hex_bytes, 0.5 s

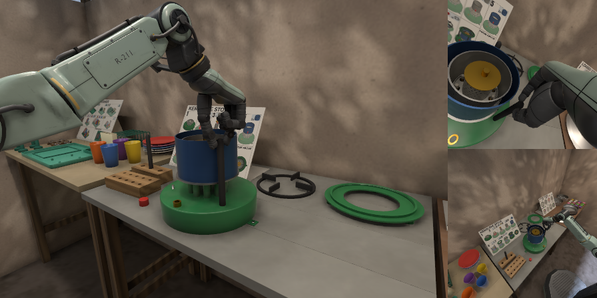R -12 128 586, 0 100 -1, 80 1 60, 8, tips 20 35 149, 21 74 149, 8 52 89, -14 48 79. Base. Camera 357, -1 25 97, 100 3 0

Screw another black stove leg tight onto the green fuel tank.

80D80180580280D62AEAA80080080080A82B80C800800800800800800800800800
